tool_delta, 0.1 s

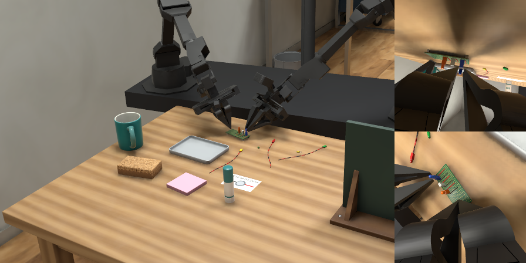R 44 766 1633, 38 91 -19, -90 30 -32, 0. L 103 757 1595, -77 52 -37, 43 -1 -90, 9. Camera 791, -3 43 90, 100 7 0

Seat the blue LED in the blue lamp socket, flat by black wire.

R500500500500500500501 L500500500
